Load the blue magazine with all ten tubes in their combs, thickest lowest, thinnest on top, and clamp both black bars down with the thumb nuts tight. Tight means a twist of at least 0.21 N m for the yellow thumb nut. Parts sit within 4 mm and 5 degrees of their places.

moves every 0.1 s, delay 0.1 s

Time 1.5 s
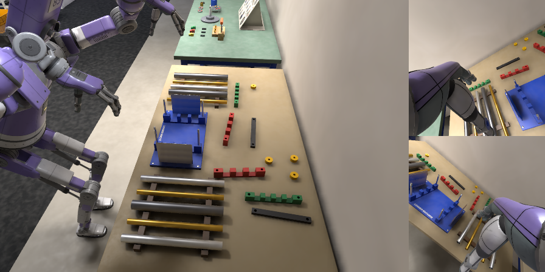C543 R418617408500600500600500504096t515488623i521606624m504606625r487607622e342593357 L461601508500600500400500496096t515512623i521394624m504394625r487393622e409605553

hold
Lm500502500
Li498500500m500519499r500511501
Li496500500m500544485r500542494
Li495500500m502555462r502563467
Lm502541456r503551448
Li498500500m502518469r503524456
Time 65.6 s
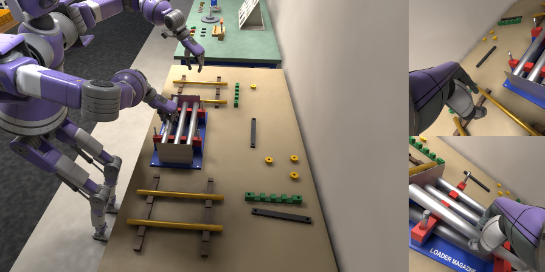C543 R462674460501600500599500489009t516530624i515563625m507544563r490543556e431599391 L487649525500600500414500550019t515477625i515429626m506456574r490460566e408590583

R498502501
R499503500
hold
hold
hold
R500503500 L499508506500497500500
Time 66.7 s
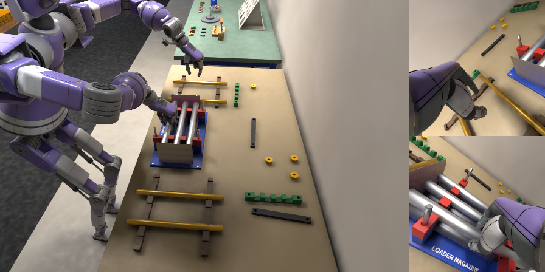C543 R462677460500600500599500489011t516529624i515564625m507544563r490543556e431601392 L486661535500600500406500535019t515477625i515429626m506456574r490460566e405594585

R500489500499499500500t500498500i500502500 L497532524500487500500
R502480497499498500500t500497500i500502500e500483495 L498521516500491500500
R506470488498493500500t500498500i500502500m500500501r500499501e495473485 L499509508e500500500
R511464478496486501500t500498500i500502500m500499505r500498505e487468473 L499502503501499499500
R520469465493477500500t500498500i500503500m499500506r500499505e478469461
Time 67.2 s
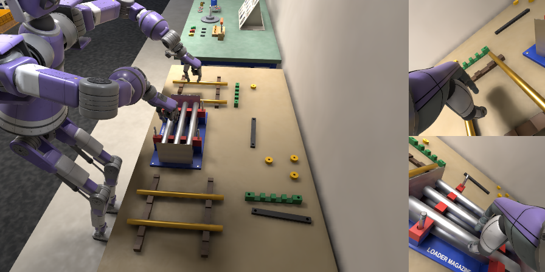C543 R463669457501600498600499494016t516525624i515568626m507544563r490543556e430594389 L485676546499600499401499515019t515477625i515429626m506456574r490460566e402598587

R525481455491470499500i500502500m499500506r500499505e472476458 L500501499
R528490448490466498500r500499505e468483458
R528497447490465496500m500500502r500499505e470486466
R527501447491465495500m500500502
R525501449492466494500m500500502e482482485
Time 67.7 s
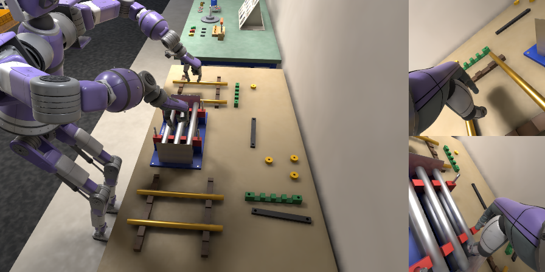C543 R476659433509598484588500548019t515524624i515571626m506544570r490541564e415582368 L485676546500600500401500515019t515477625i515429626m506456574r490460566e402598586

R520501460494473494500m500500502
R517500469496480495500m500500502
R514501475497484496500m500500502e494505493
R513501476497485495500m500500502e491524486
R513504474497483495500e489538483
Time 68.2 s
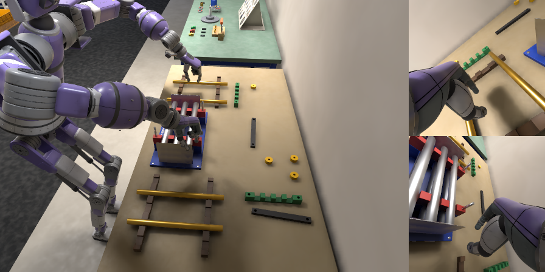C543 R488659412526595482557500582019t515524624i515571626m506544573r490541566e409577363 L485676546500600500401500515019t515477625i515429626m506456574r490460566e402598587

R515507470497481495500e490546486
R515510467497479494500e493546492
R516514467498478493500e498542500
R515525469499480494500e506539509
R513532475499484495500
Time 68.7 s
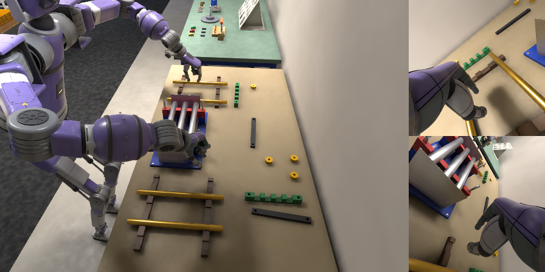C543 R496664395541591490524500597018t515524624i515571626m506543574r490541566e405600358 L485676546501600500401500515019t515477625i515429626m506456574r490460566e402598587

R508529485499490496500
R503519494
R501509498
hold
R500500500
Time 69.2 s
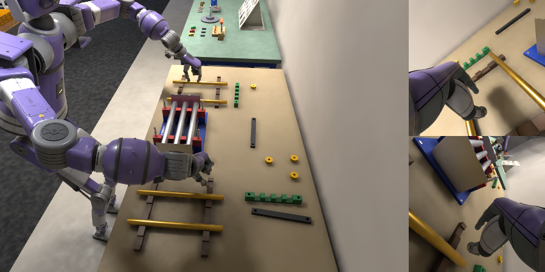C543 R500676388546589497508499600018t515524624i515571626m506543574r490541566e409611363 L485676546500600500401500515019t515477625i515429626m506456574r490460566e402598587

hold
B502500500
B510499500
B522498500
B535498500
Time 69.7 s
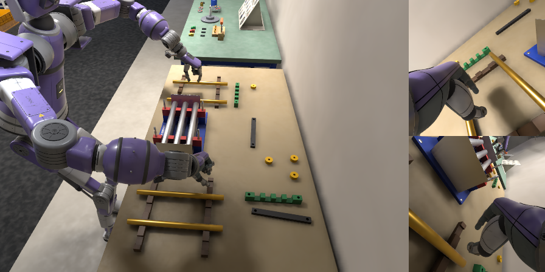C543 R501675388547588496509500600018t515524624i515571626m506543574r490541566e410611363 L486676546501600500401501515019t515477625i515429626m506456574r490460566e404598586

L503502499500500501500 B547497501
B556496501
B559495501
B560495500
B559496500
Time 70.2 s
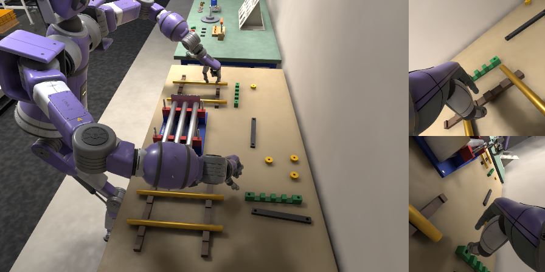C543 R527676384547588496509500600019t515524624i515571626m506543574r490541566e436611359 L512676542500600500401500514019t515477625i515429626m506456574r490460566e429598582

B555496501
B545497501
B536498500
B524498500
hold
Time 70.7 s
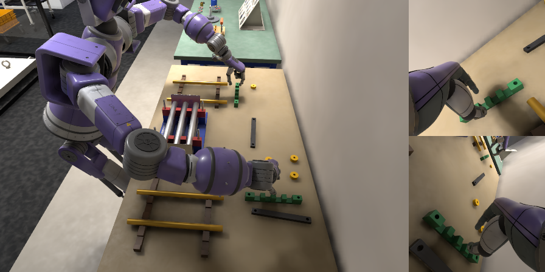C543 R555676380546589496508500600019t515524624i515571626m506543574r490541566e464611355 L539676537500600500401500514019t515477625i515429626m506456574r490460566e457598578

hold
hold
hold
L502501500
hold
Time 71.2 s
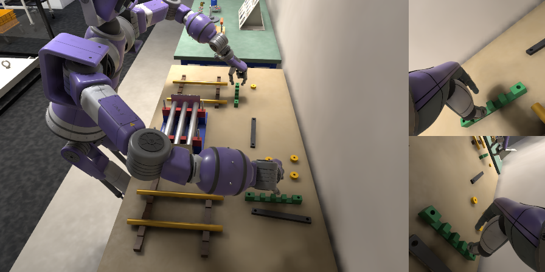C543 R556676380547588496508500600019t515524624i515571626m506543574r490541566e466611354 L541676537500600500401500514019t515477625i515429626m506456574r490460566e458598577

hold
hold
hold
hold
R499509499 L500509499
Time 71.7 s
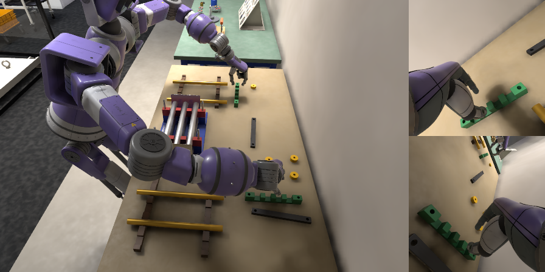C543 R557676380547588496508500600019t515524624i515571626m506543574r490541566e466611354 L541676537500600500401500514019t515477625i515429626m506456574r490460566e459598577

R498518498 L499518498
R498525498 L499524498
R498528499t500502500i500496500 L499527498t500496500i500505500
R498525499t500504500i500494500 L499524498t500494500i500507500
R499519499i500494500 L500519499i500507500
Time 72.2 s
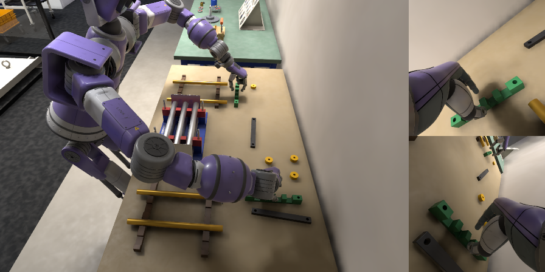C543 R556686379547588497508500600018t515524624i515570626m506543574r490541566e466616357 L541685536500600500401500514018t515476625i515430626m506456574r490460566e461601576

R500509500t499503501i500494500 L500509500t500495500i501507500
Rt499503501i500494500 L500503501t500495500i501507500
Rt500504500i501494500 L500500500i501507500
R500501500t500506500i501493500 Lt500497499i501505498
Rt500504499i500496499 L500501500t500491497i501511496m500500498r500500498
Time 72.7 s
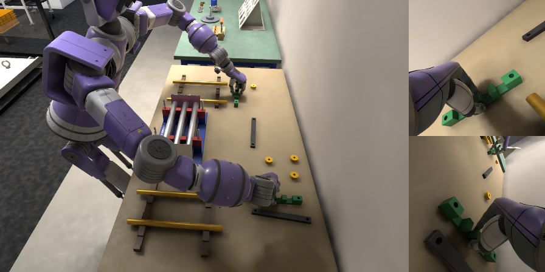C543 R556691379547588496508500600009t515529625i515562626m506544574r490541566e467620359 L541691536500600500401500514008t515470625i516438627m506456574r490460566e463604575

R500500501t501510497i501490496m500500498r500500499 L500500499t501484495i502515494m500500497r500500497
R498493503t502516495i503485494m500500497r500500497 L500492496500502500500t501483494i502516494m500500497
R496484507t502518495i503483494 L499483491500506500500t502483495i503516494m500500497r500500497
R491473516m500500497r500500497e490478482 L497475479500514500500m500500497r500500497
R484468527m500500497r500500497 L496470467500523500500m500500497e504485499
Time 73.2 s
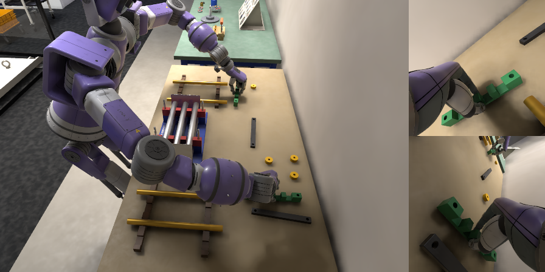C543 R555688380547588496508500600007t515530625i516560626m506544572r490541563e465618356 L541687534500600500402500518006t515469624i516440626m506456571r490460563e462602575

R479465535m500500497 L495468458500529500500m500500497r500500497e509482496
R476466540m500500497r500500497 L495469454500532500500e513484493
R475468543 L494473452500533501500m500500497r500499497e518488489
R474466546m500500497r500501497 L495473450499534500500e521490486
R474469545 L495475452499533500500m500500497
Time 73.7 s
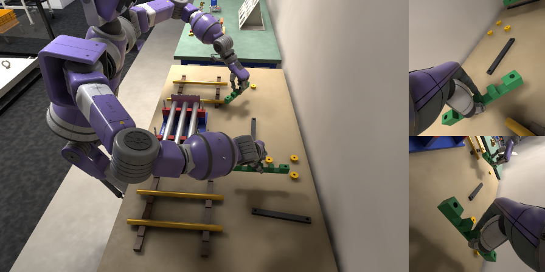C543 R544670399547588496509500600006t515531625i516560626m506544568r490541559e459602347 L538671512500600501425500566006t515470624i516440626m506456566r490460558e468594572

R474470545m500500497r500501498 L494474451500533501500r500499499
R476473541501501501500 L494476451500533501500
R480477535 L495477453500532500500
R485483526m500501498r500501499 L495478456500530500500m500499499r499499499e527497470
R490488518 L495480460500527500500e525496469
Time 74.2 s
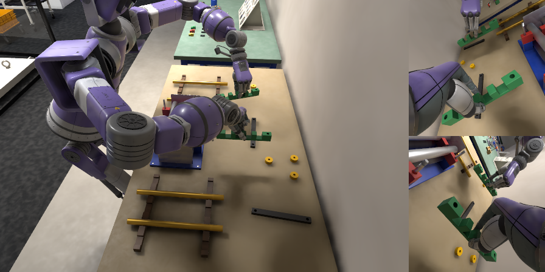C543 R531654422547588496509500600006t515531625i516560626m507544564r490542557e460591347 L535658485500600501477500597006t515470624i516440626m507456564r490458557e481593560

R495494508 L497486472499519500500e517498477
L498491481499513500500
L499495491500506500500
hold
hold
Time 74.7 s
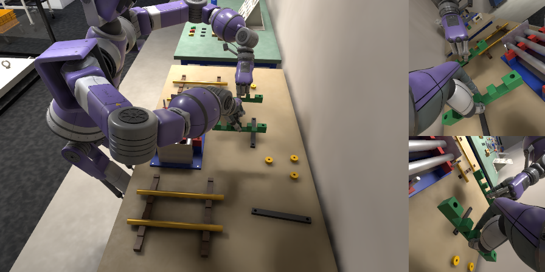C543 R528651427546589496509499600007t515531625i516560626m507545563r490543556e461590348 L533651471500600500510500600007t515470624i516440626m507455563r489457556e490592549

hold
hold
hold
R499500500
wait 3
B497500500
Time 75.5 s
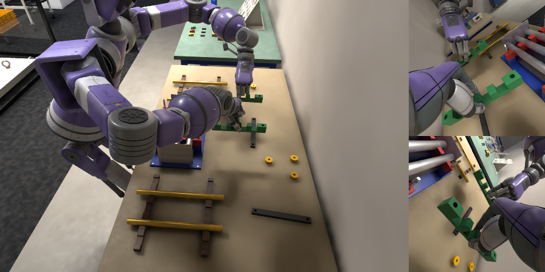C543 R528651427546589496509499600007t515531625i516560626m507545563r490543556e461590348 L533651471500600500509500600007t515470624i516440626m507455563r489457556e490592549

B487501500
B474502499
R496498501 B462503499
B451504499
B443505499
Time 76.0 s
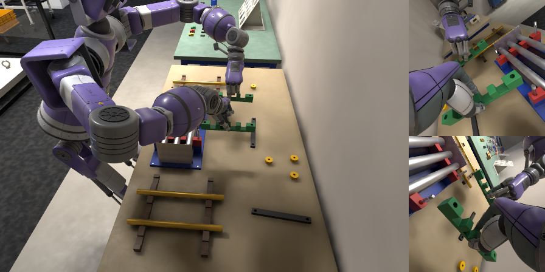C543 R516651428546589496509499600007t515531625i516560626m507545563r490543556e451590350 L521651473500600500510500600007t515470624i516440626m507455563r489457556e480592551

B441505499
B440505499
Lt503483495 B441504499
B446504499
B454504499
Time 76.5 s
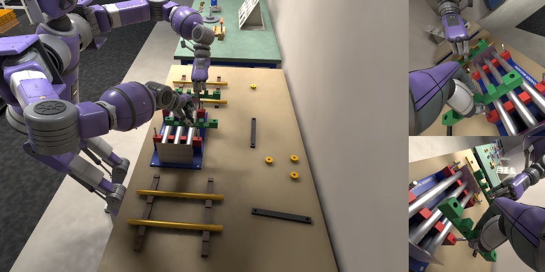C543 R483651434546588496510499600007t515531625i516560626m507545563r490543556e419590355 L488651478500600500510500599007t516470624i516440626m507455563r489457556e449592556

B465503499
B478502499
B490501500
hold
hold
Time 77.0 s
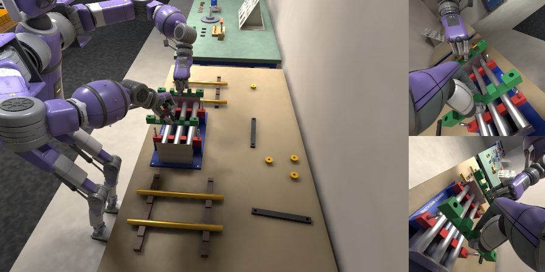C543 R469651436547588496510499599007t515531625i516560626m507545563r490543556e402590358 L474651481501600500510500599007t516470624i516440626m507455563r489457556e432592559

hold
hold
hold
hold
hold
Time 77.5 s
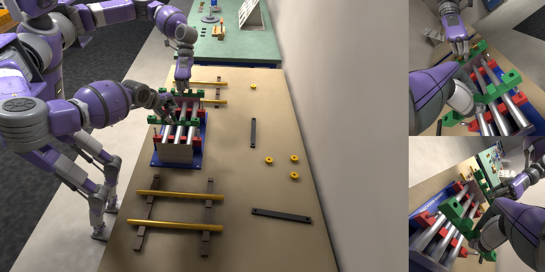C543 R469651436546589496510499599007t515531625i516560626m507545563r490543556e402590358 L475651480500600500510500599007t516470624i516440626m507455563r489457556e433592558

R502505501 L501505500
R503510502501500500500 L502511501500500499500
R504513502t503517495 L503514501500501499500
R504511502 L503511501
R502506501 L501506501
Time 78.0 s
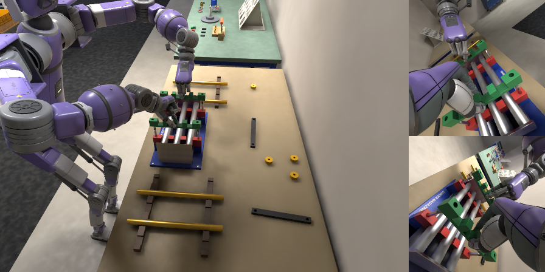C543 R471656436546589497510499599007t515531625i516560626m507545563r490543556e403592359 L476655481501600500511500599007t516470624i516440626m507455563r489457556e433594558

L500502500
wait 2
R500500500
hold
R500500500500499500500
R500499500499497500500 L500499500
R500499501498497500500 L500499500500500499500
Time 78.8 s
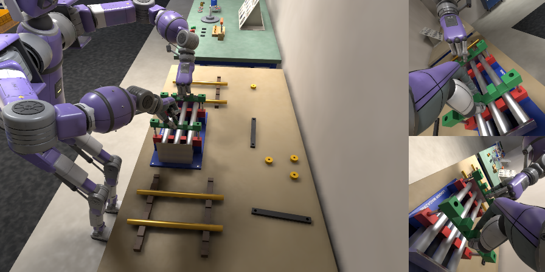C543 R471657437546589497509499600007t516530625i516560626m507545563r490543556e404592359 L476657481501600500511500599007t516470624i516440626m507455563r489457556e433595558

hold
R500500500
hold
hold
R500501500
R500502500 L500501501
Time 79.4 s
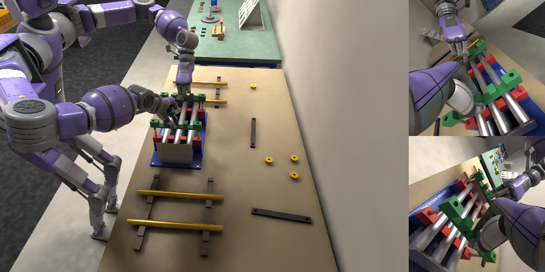C543 R471656437546589497507500600007t516530625i516560626m507545563r490543556e405592359 L476656481502600500511500599007t516470624i516440626m507455563r489457556e433595558

R500502500 L500503501
R500503500 L500504500
R500504500 L500504500
R500504500 L500504500
hold
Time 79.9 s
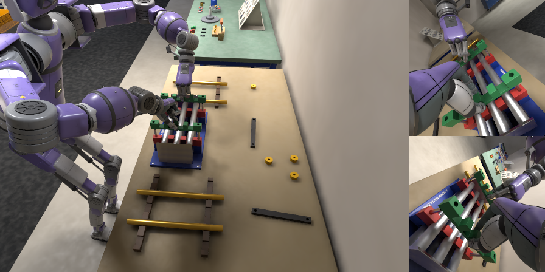C543 R471658437546589496507500600007t516530625i516560626m507545563r490543556e405593360 L476658481502600500511500599007t517469624i516440626m507455563r489457556e433596558

hold
Rt501517495
hold
R500501500 L500500500
R500503500 L500503500
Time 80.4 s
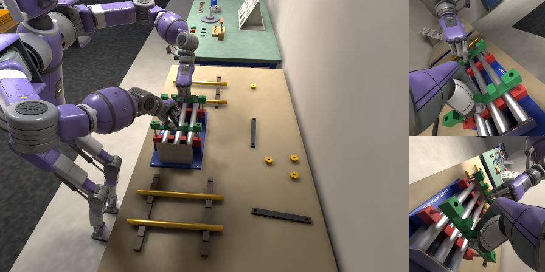C543 R471659437546589497507500600007t516531625i516560626m507545563r490543556e405593360 L476659481502600500511500599007t517469624i516440626m507455563r489457556e433596558

R500505500 L500505500
R501505500 L501505500
R501504500 L501503500
hold
R500501501 L500501501
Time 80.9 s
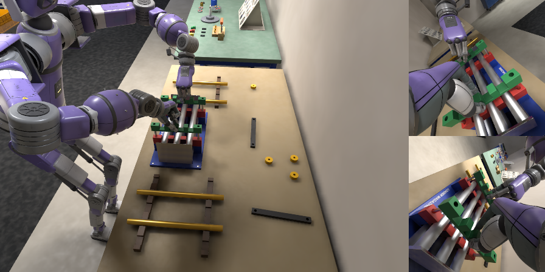C543 R471661437547588497507500600007t515530625i516560626m507545563r490543556e405594360 L476660481502600500511500599007t517469624i516440626m507455563r489457556e433597558

R499501501 L499501501
R498501500 L498501500
R498501499500500500500
L499501499
R501500499
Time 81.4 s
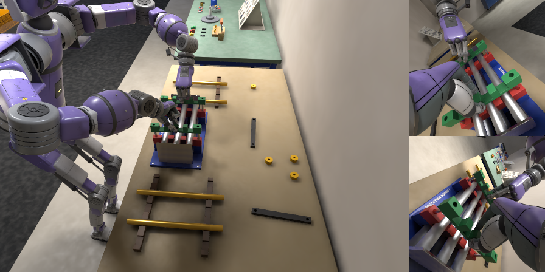C543 R471661437547588496507500600007t515531625i516560626m507545563r490543556e405594360 L476661481502600500511500599007t516469624i516440626m507455563r489457556e433597558

L501500499t501484495
R501500500
R500501501 L500501500
hold
L500500501
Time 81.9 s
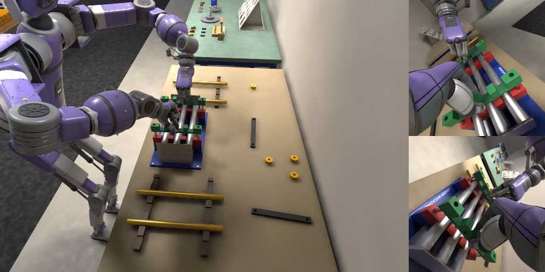C543 R471661437547588497507500600007t515531625i516560626m507545563r490543556e405595360 L476661481502600500511500599007t516469624i516440626m507455563r489457556e433597558

hold
hold
L500500500
R500502500 L500502500
R500505500 L500504500
R500506500 L500506500
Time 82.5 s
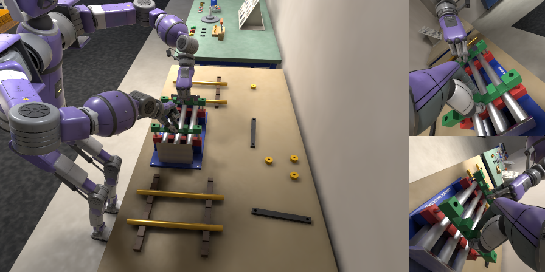C543 R471662437547588497507500600007t515531625i516560626m507545563r490543556e405595360 L476662481502600500511500599007t516469624i516440626m507455563r489457556e433598558

R500506500 L500506500
R500505500 L500505500e501499499
R500505500e502500502 L500505500
R500505500e502500502 L500505500
R500505500e501501501 L500506500
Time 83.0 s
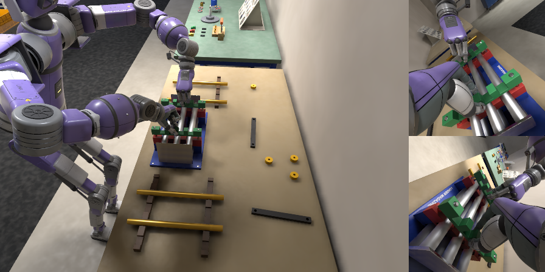C543 R471665437547588497507500600007t515531625i516560626m507545563r490543556e406596360 L476665481502600500511500599007t516469624i516440626m507455563r489457556e433598557

R500506500e501502501 L500506500
R500505500 L500505500
R500506500 L500505500
R500506500 L500506500
R500505500 L500505500
